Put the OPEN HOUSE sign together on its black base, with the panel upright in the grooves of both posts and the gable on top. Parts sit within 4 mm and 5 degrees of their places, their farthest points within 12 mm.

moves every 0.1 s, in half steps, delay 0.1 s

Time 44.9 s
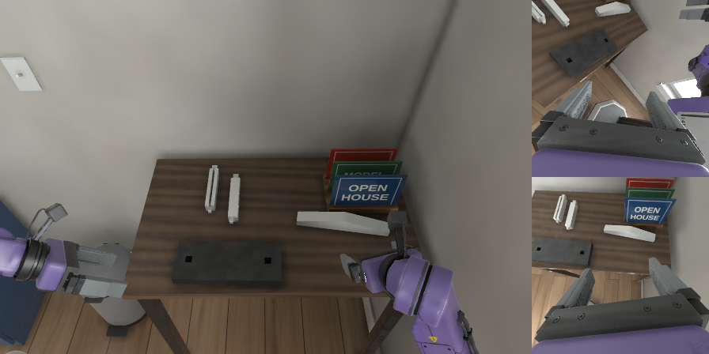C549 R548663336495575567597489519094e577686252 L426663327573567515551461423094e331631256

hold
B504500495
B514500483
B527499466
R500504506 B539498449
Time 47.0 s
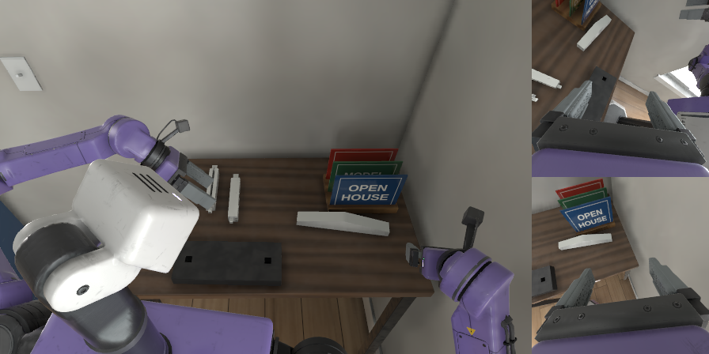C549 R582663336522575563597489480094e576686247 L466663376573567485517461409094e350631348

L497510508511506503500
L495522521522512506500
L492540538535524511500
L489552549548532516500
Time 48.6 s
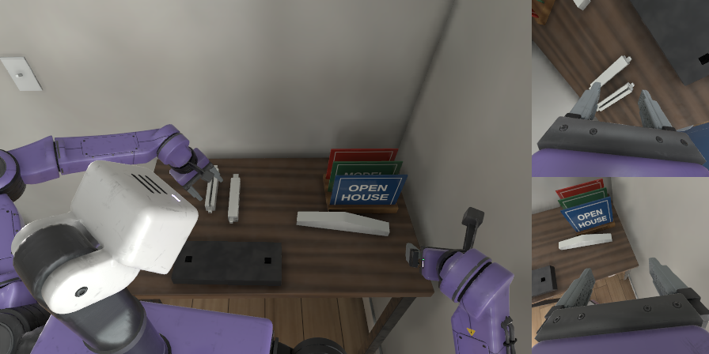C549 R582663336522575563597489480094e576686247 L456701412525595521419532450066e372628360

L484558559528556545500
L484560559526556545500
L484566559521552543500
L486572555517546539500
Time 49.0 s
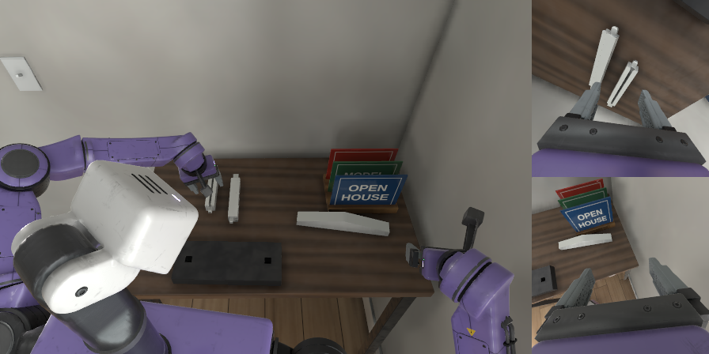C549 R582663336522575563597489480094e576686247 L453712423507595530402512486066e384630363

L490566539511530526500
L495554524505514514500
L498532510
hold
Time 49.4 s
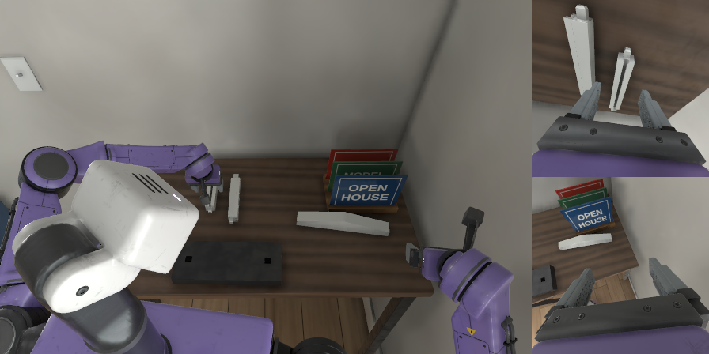C549 R582663336522575563597489480094e576686247 L452722429500594534400500500066e390634366

L500502500
hold
hold
L501518504
L503534509
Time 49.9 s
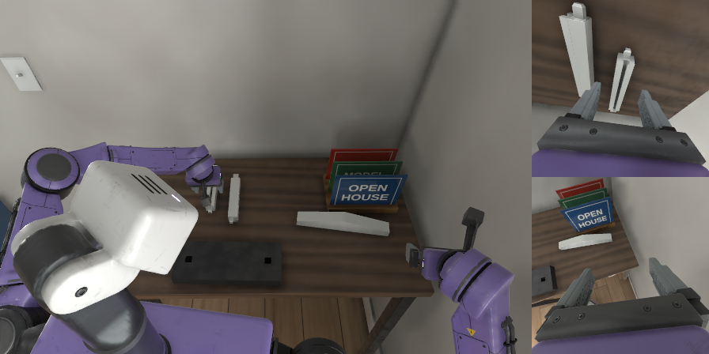C549 R582663336522575563597489480094e576686247 L452723429500594534400500500066e391635366

L501550513500502500500
L501550513
L500548511
L501538510
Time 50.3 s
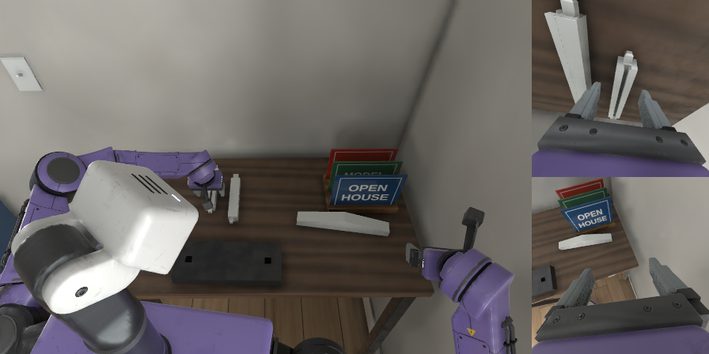C549 R582663336522575563597489480094e576686247 L452730431500594534400500501066e393640367

L500524506
hold
hold
hold
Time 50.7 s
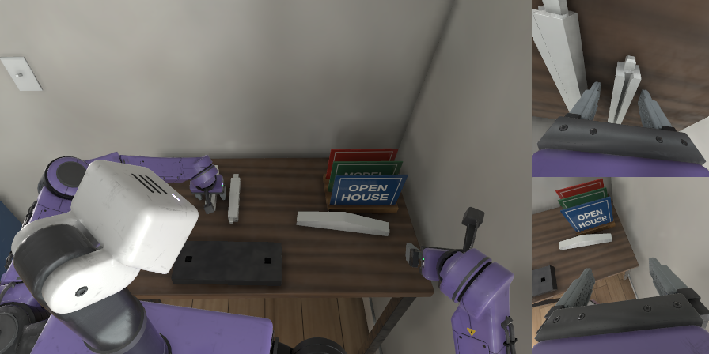C549 R582663336522575563597489480094e576686247 L453736432500594534400500501066e394644368

hold
L500500500
L500500500499500499460
L500500500499500499460
L500500500500500500460
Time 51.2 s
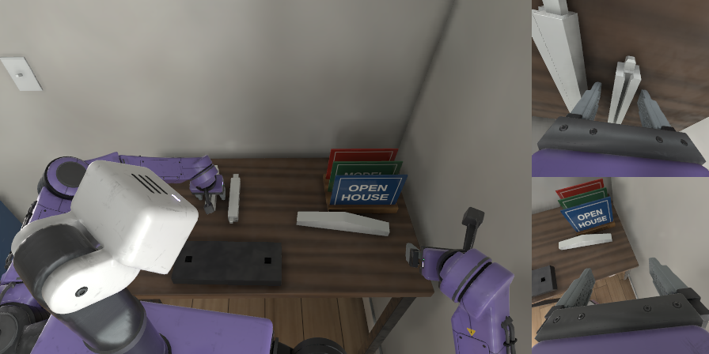C549 R582663336522575563597489480094e576686247 L453736432500594534400500501048e394644368

L500500500500500500467
hold
hold
L500488500
L500468500
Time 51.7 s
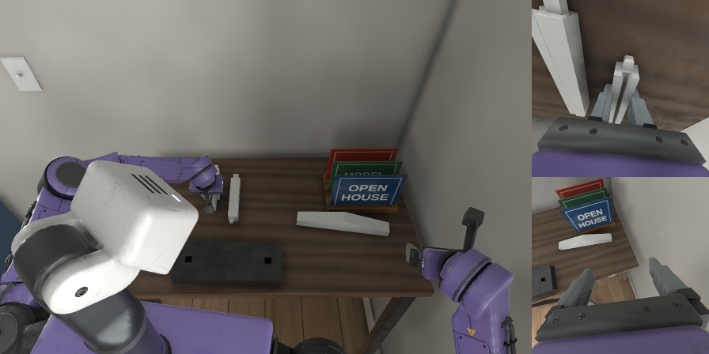C549 R582663336522575563597489480094e576686247 L453736432500594534400500501030e394644368

L509444489499492490500
L524430467497480473500
L540426446493470457500
L550432434486462447500e438470484
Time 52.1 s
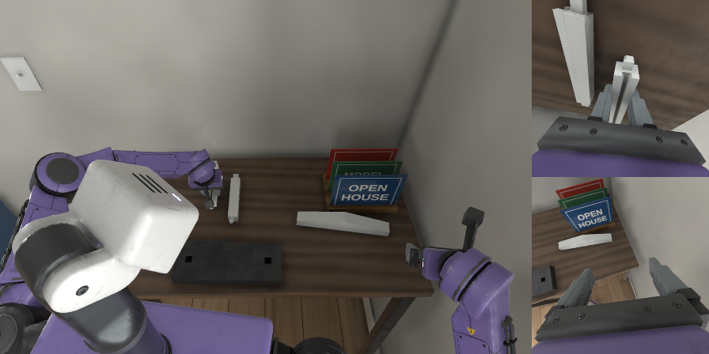C549 R582663336522575563597489480094e576686247 L454728430505594533400507496030e390639367

L556438428482458443500e437486485
L559442425476456440500e438498487
L560444424472458441500
L559446423468460442500
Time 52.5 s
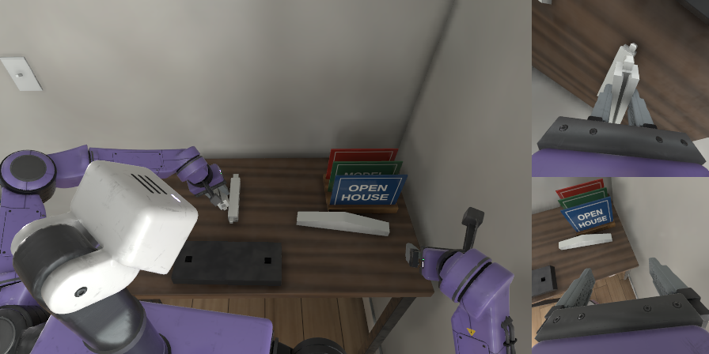C549 R582663336522575563597489480094e576686247 L464716417529591529413538469030e379636364

L559448423465460442500
L559450423461462444500
L556452422456464445500
L556454422453466448500
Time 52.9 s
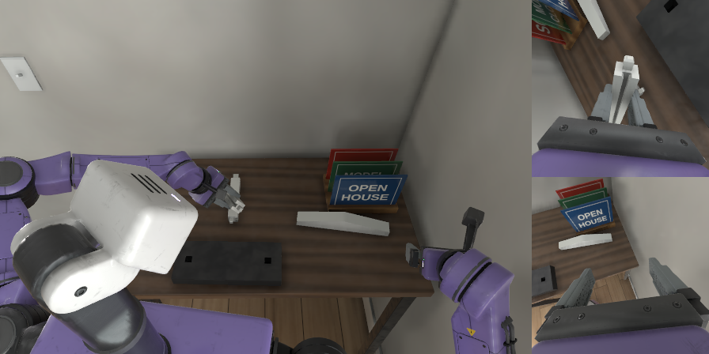C549 R582663336522575563597489480094e576686247 L476705402557580520445555437030e368640362

L556458422449470449500
L556462422446472449500
L556464422443476452500
L555466421442478453500
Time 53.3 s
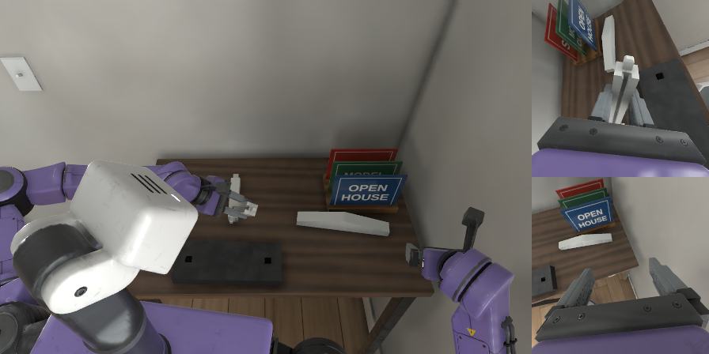C549 R582663336522575563597489480094e576686247 L485698389575565511473545415030e364645362

L553466422442482456500
L550470425440486457500
L541486439449490466500
L525514460467494479500
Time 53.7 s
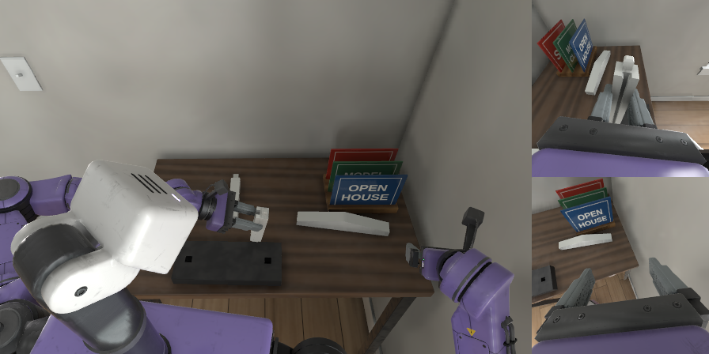C549 R582663336522575563597489480094e576686247 L496691373591541500495511401030e364656362

L512526481485498490500
hold
L501508499
L500500500500500500500
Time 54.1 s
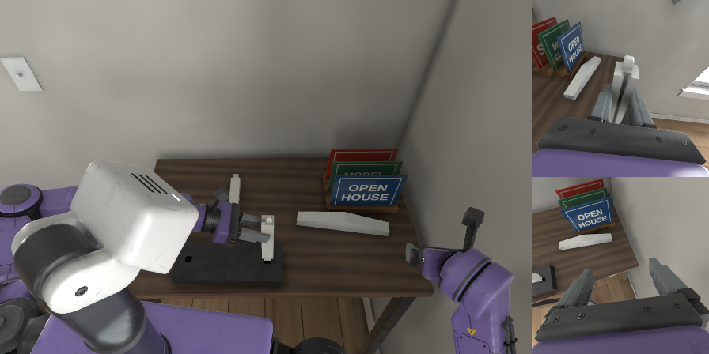C549 R582663336522575563597489480094e576686247 L498695370594534497497500400030e365659363

hold
hold
L500510500
L499520499
L499530499501500501500
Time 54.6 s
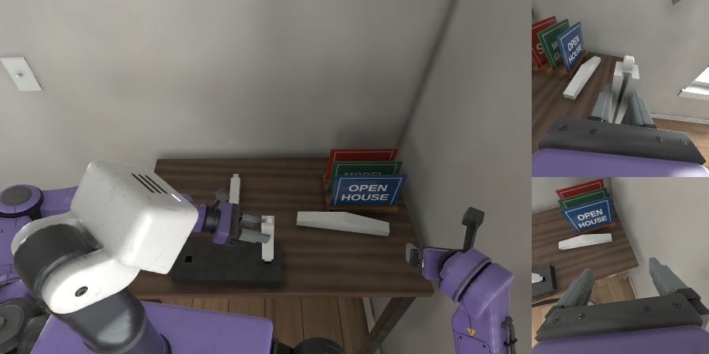C549 R582663336522575563597489480094e576686247 L499696370594534497497500400030e365660363

L499532499
L500532500
L500534500
L500540500
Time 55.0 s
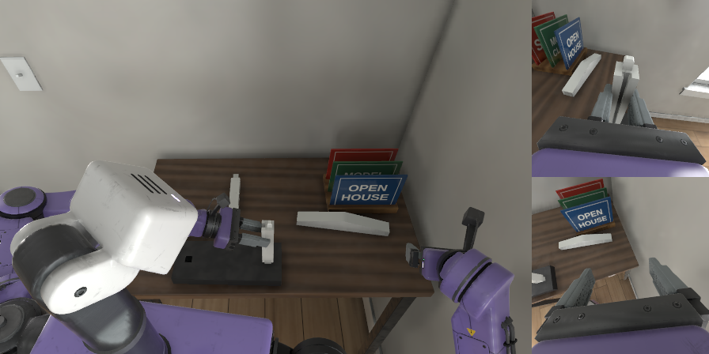C549 R582663336522574563597489480094e576686247 L498700369594534498497501400030e366661363

L501542501
L501532501
hold
hold
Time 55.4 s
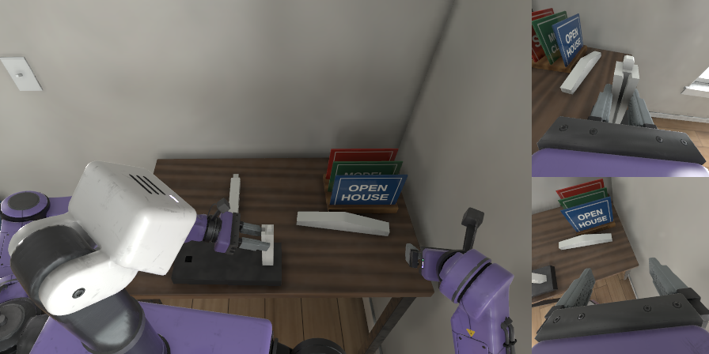C549 R581663336522574563597489480094e576686247 L498703369594533498497501400030e366665363

hold
L500514503
L500508503499500501500
L501502501
L500498500
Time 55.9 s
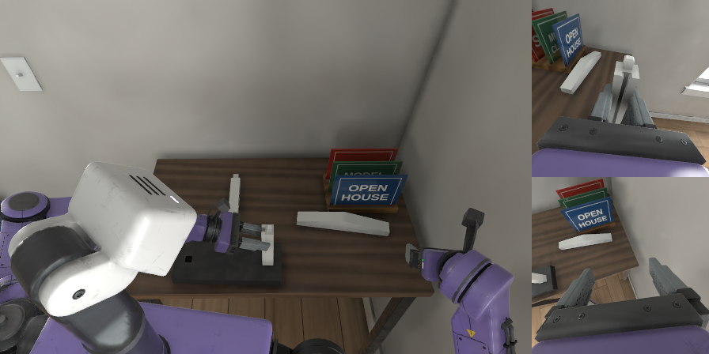C549 R582663336522574563597489480094e576686247 L498703369594533498497501400030e366665363

hold
hold
hold
R497504517495492494460 L500500500500500500531
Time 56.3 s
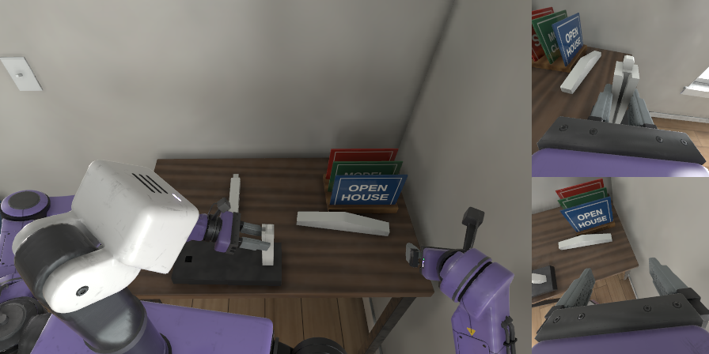C549 R582663336522575563597489480094e576686247 L499703370594534497497501400030e366664363

R495510538486484485460
R491518569475472477470
R489524590467462471500 L496500501
R487528606463452469500 L483492502
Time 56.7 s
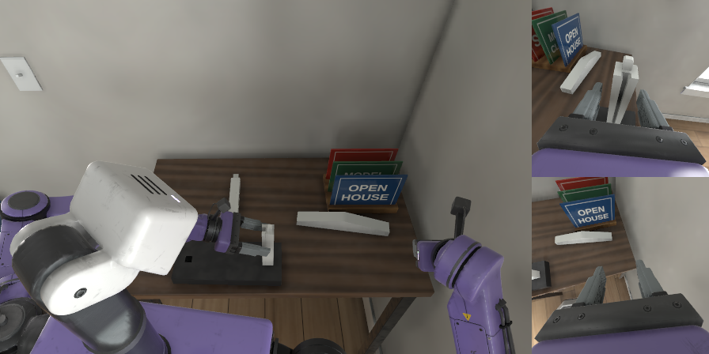C549 R581665342522578559597480489046e580680250 L499703369594534498497501400061e366664363

R485530610460448469500 L465480503
R485530610461446471500 L442464505497498503500
R483528610461446471500 L429458512494492508500
R484528611463444475500 L438470528485480519500
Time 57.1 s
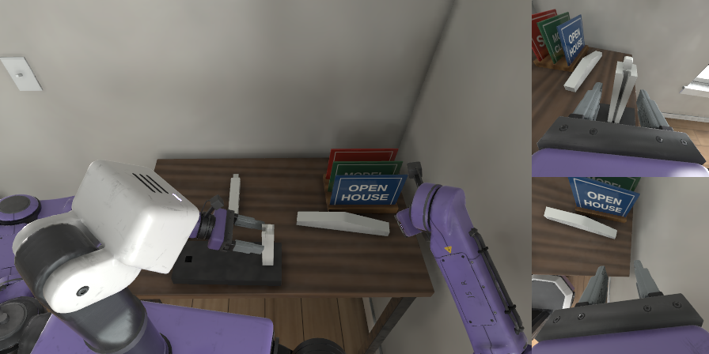C549 R579670362522587545589464527046e588661266 L493700370594534498498500400061e360665360

R484528611461442476500 L458490545476466530506
R488528613461440482500 L474508557471456536500
R488528613461440485500 L483516563471450536500
R487528611462440486500 L483518563472446535500
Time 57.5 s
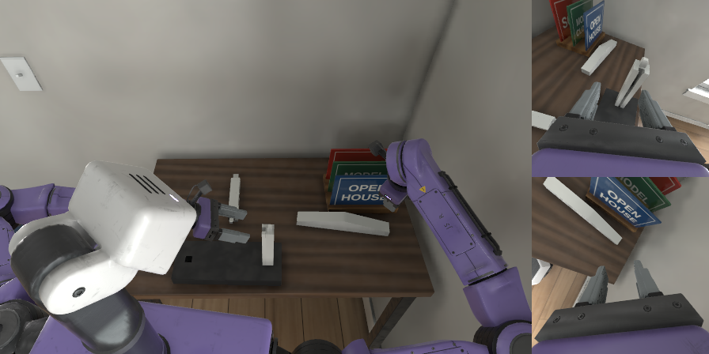C549 R576676385521594527564465569046e586641294 L484698378585552511520487403067e357649358

R484526611462438489500 L480518563474444533500
R484526611462438492500 L478518562478442532500
R485526613462438495500 L480522560481440529500
R488536604466442496500 L483524560484440526500
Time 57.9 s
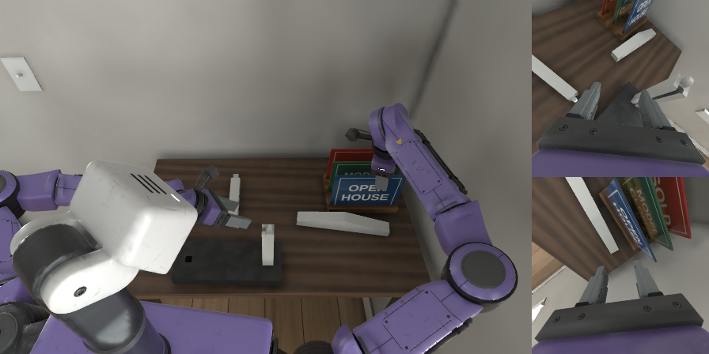C549 R573680402520597513534481592046e577634313 L480701388568569526551480417067e362644360

R492544590472448499500 L481528559485438525500
R497550558482466501500 L478532559489436524500
R503546530493482501500 L478534556492436524500
R507530507 L478536556496436523500
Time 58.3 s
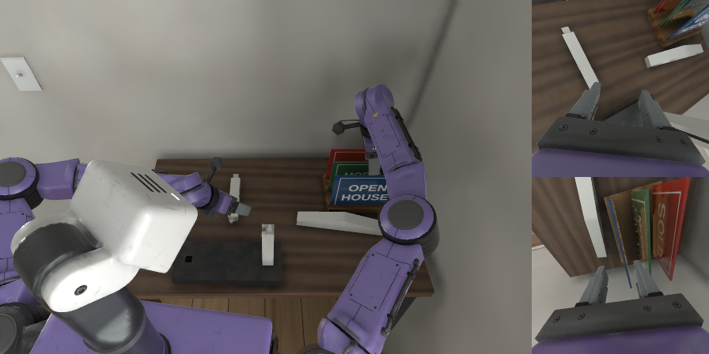C549 R572688419519598499503500600046e558637335 L477706400543581540582484445067e374639364

R506514500 L479538553498436521500
L478548556504438519500
R499500501500500500500 L480556555504446516500
L487558545504464510500
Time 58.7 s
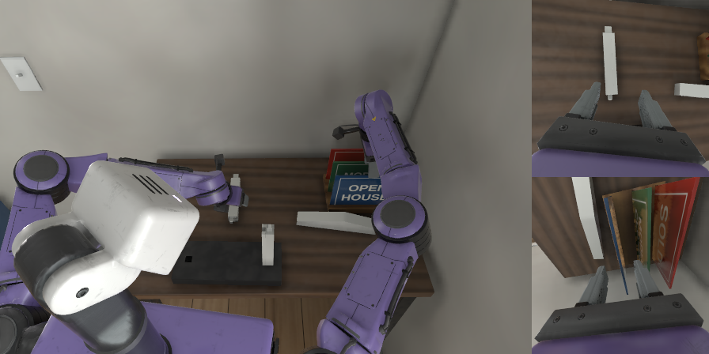C549 R573692420519598500500500600046e557639336 L472714412509585551599497487067e392639367

L495548530503482506500
L497532514
hold
hold
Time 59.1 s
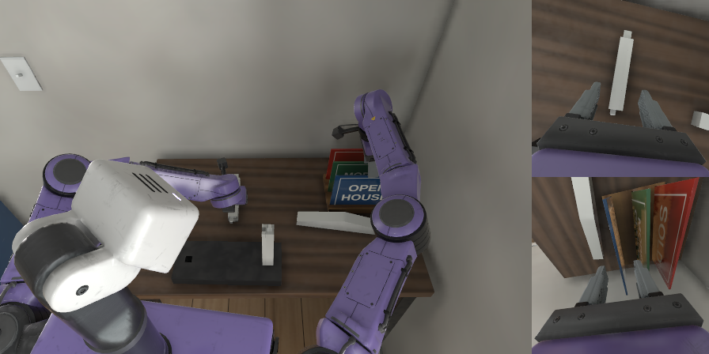C549 R573692420519598500500500600046e557639336 L471722417500585553600501499067e397642368

hold
hold
L500516506
L501532510
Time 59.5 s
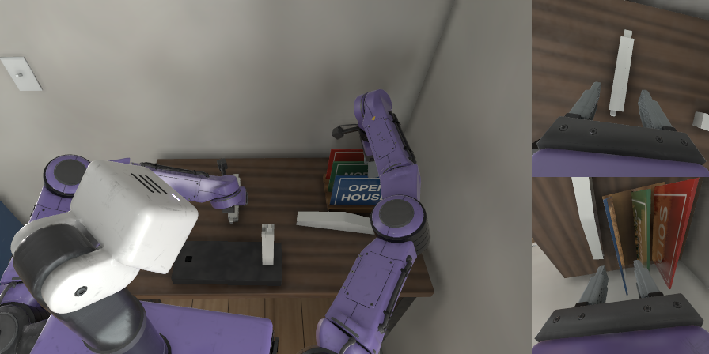C549 R572692420519598500500500600046e557639336 L471722417500585553600501499067e397642368

L501546516
L501548518500500497500
L499544517
L500538514
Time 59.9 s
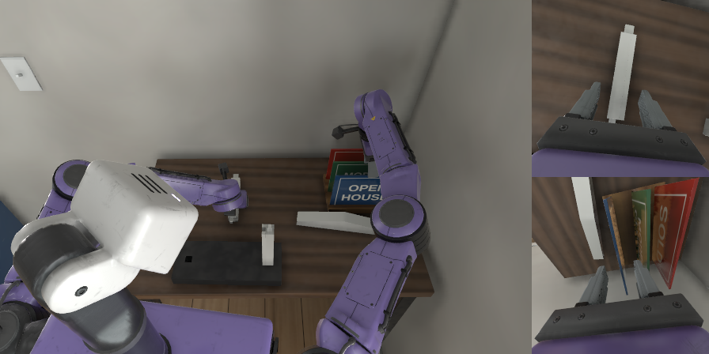C549 R572692420519598500500500600046e557639336 L471730420500585553600500499067e398647369

L500522508
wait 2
L500500500
hold
L500500500500500500460
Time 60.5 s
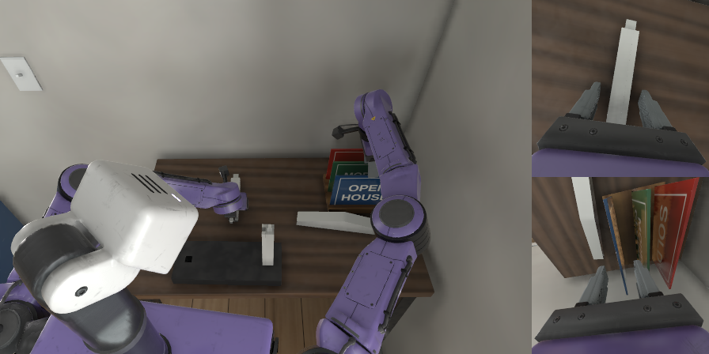C549 R572692420519598500500500600046e557639336 L471734421501585553600499499067e399651369

L500500500500500500460
L500500500500500500460
L500500500500500500470
L500496500
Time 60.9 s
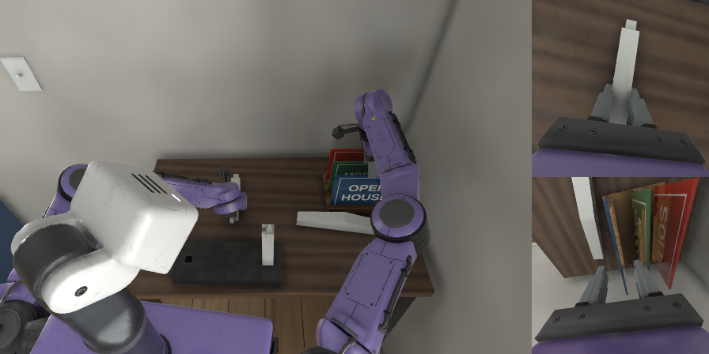C549 R572692420519598500500500600046e557639336 L471734421501585553600499499029e399651369

L499478499
L499456496497500500500
L489432483484500501500
L480418464467500503500
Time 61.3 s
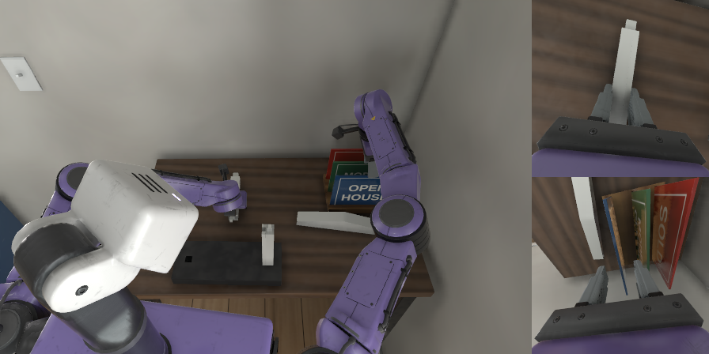C549 R572692420519598500500500600046e557639336 L471731421501585553600499499029e398649369

L468414448450500503500
L462418437442500502500
L460424431438500501500
L460428428436500502500
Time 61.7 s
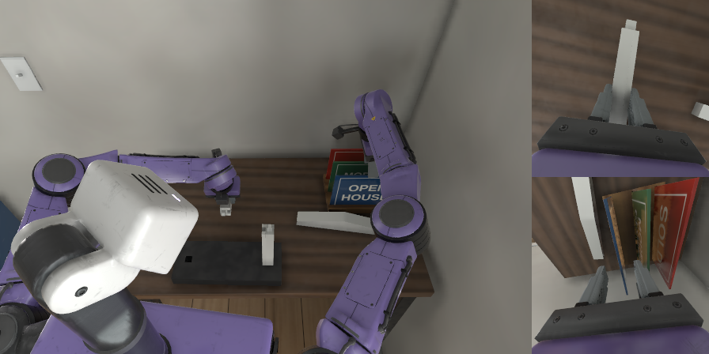C549 R572692420519598500500500600046e557639336 L465715412500597525600501499029e390639367

L460432428435500501500
L460436428435500501500
L460442428435502501500
L458448427435502504500
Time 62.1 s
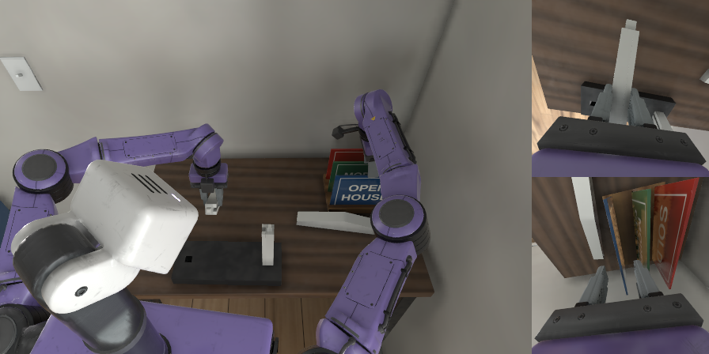C549 R572692420519598500500500600046e557639336 L459704400499599490600501499029e387636366

L458456429435502504500
L458462429435500501500
L460470431435500501500
L460474431435500501500
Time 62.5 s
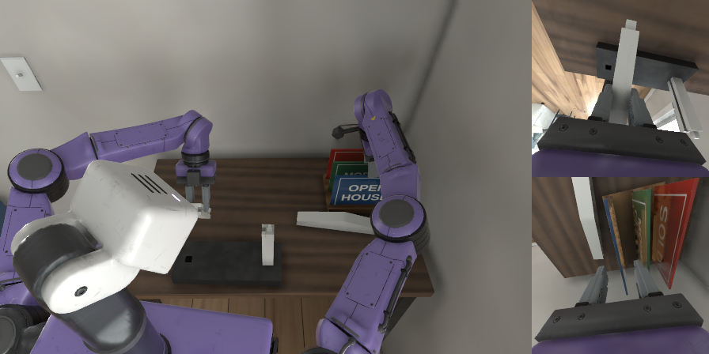C549 R572692420519598500500500600046e557639336 L452695387498587452600501497029e385636366

L461478435436500502500
L464486441441500501500
L473508457456500500500
L484526474475500499500
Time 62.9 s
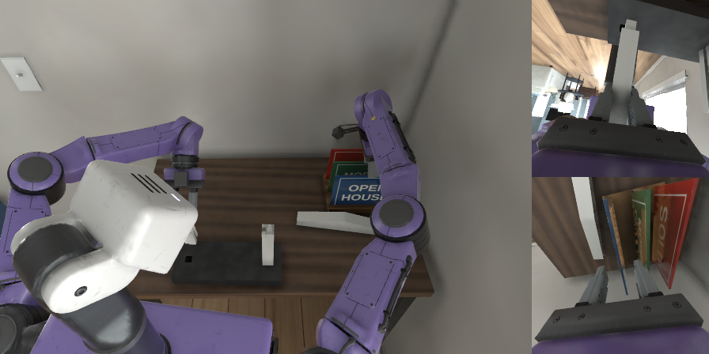C549 R572692420519598500500500600046e557639336 L444691374498559419600500497029e382640366

L493526490490500501500
L497514497
hold
hold
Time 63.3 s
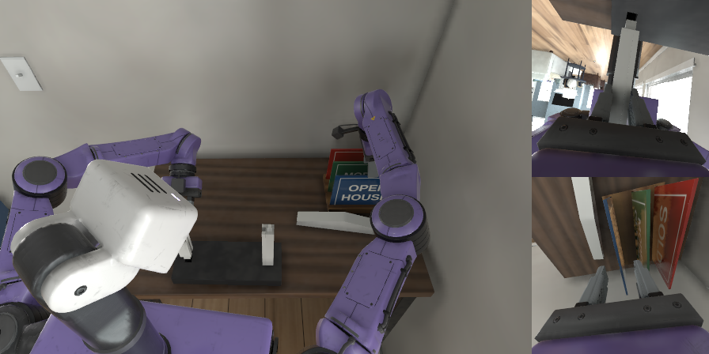C549 R572692420519598500500500600046e557639336 L442695372498553415600500497029e382642367

hold
L499510499499500499500
L497518497500500497500
L497528497
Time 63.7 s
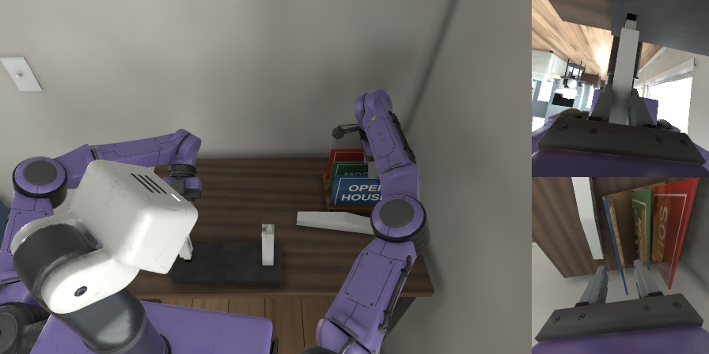C549 R572692420519598500500500600046e557639336 L442696372498553415600500497029e382643367

L499528499
L499530499
L500532500
L499536499
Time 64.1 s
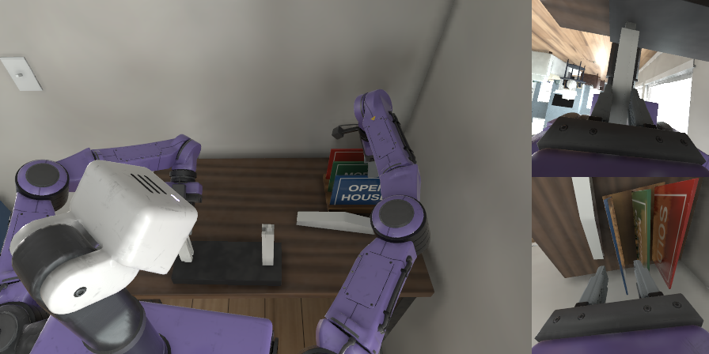C549 R572692420519598500500500600046e557639336 L442700372498553415600499498029e382645367

L499538499
L499530499
hold
hold
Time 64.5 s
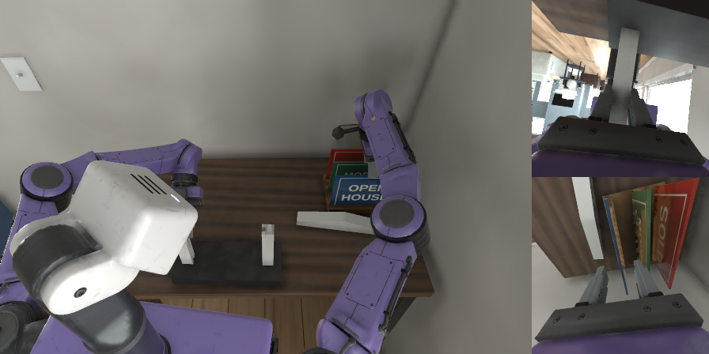C549 R572692420519598500500500600046e557639336 L442704372498553415600499498029e383647368

hold
hold
L500506500
L500498500500500500500
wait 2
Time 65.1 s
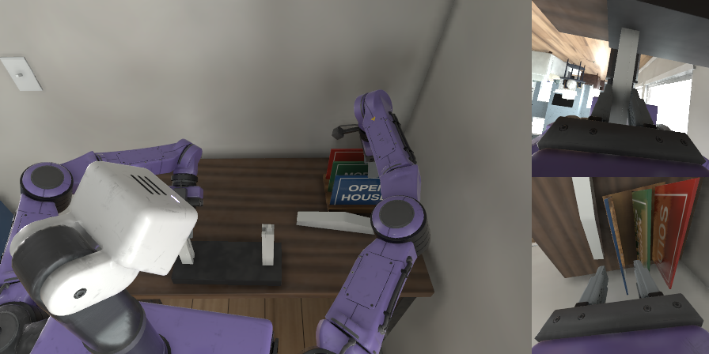C549 R572692420519598500500500600046e557639336 L442704372498553415600499498029e382647368

hold
R504516499 L500498500500500500531
R507534499 L500500500
R510550499
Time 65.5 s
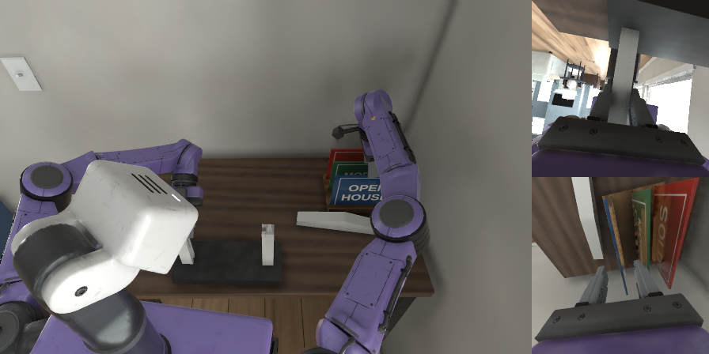C549 R573692420519598500500500600046e557639336 L442704372498552415600499498047e382647368

R511554500 L500500503
R510552499 L501486516
R508548500 L499470531
R507542499 L498454554503500500500
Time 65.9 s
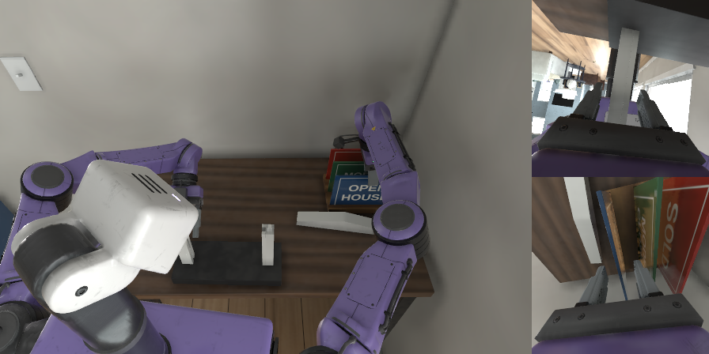C549 R575703420519598500500500600046e559645336 L442703374498553415600500498060e384646368

R507538499 L492448571508500500500
R506524500 L473460583526498498500
R503512500 L453480588544498497500
L437498587557498496500
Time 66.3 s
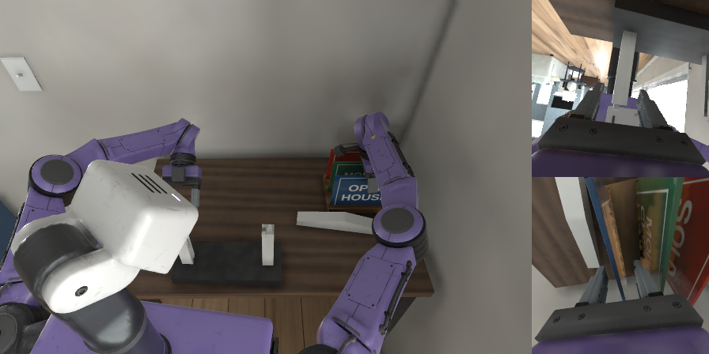C549 R576709420519598500500500600046e559647337 L441695385499557418600499498060e389641367

L431506587561498498500
L432508586560496496500
L438508583557496496500
L451506568547496497500
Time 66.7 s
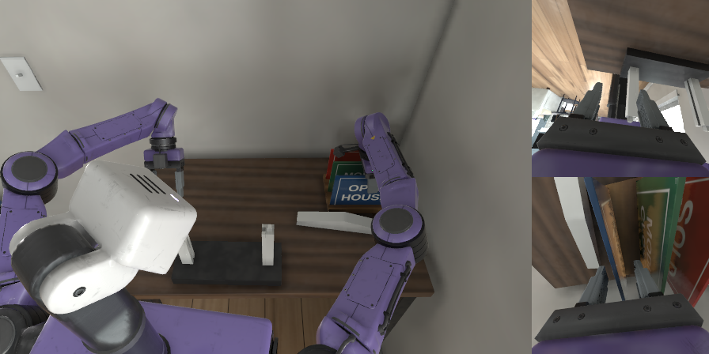C549 R576709420519598500500500600046e559647337 L428695401502583444600498499060e379637365

L463504548537498498500
L479502528
hold
R500500500
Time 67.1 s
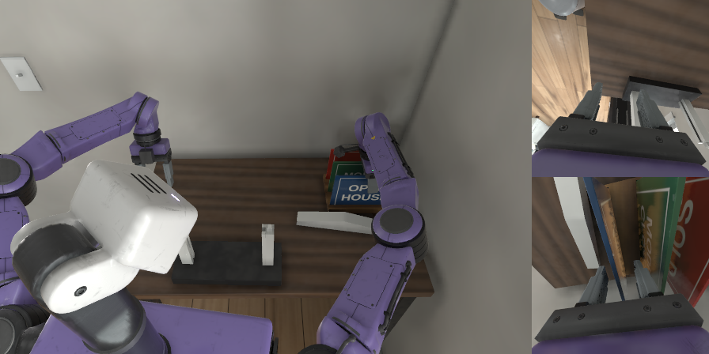C549 R576709420519598500500500600046e559647337 L421696411504594466600496500060e370636362

hold
hold
hold
hold
